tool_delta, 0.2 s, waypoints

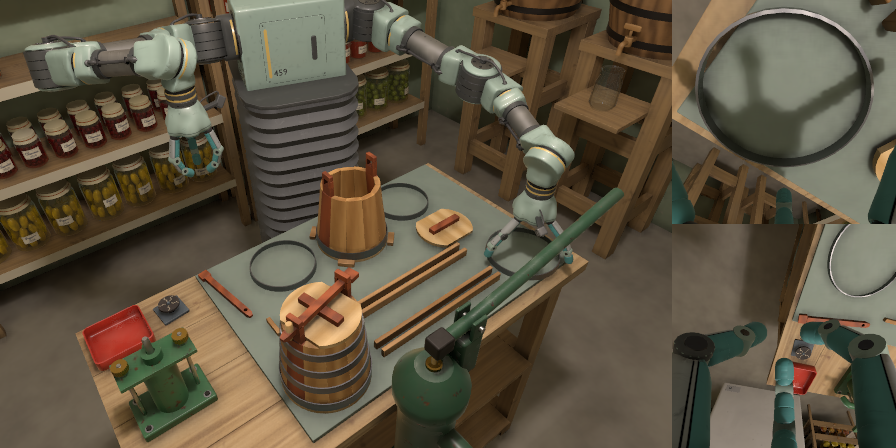R -322 597 911, 0 100 -1, 37 -1 -93, 34, tips 0 -25 146, 21 13 147, -21 13 146. L 408 810 859, 0 100 0, -94 0 -35, 142, tips 0 99 136, 86 -50 136, -86 -50 136. Base. Camera 856, -3 65 76, 100 4 0

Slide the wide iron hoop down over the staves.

R500500500500500500501t500500500i500500500m500500500 L500500500t500499499i500500500m500500500 B500500500
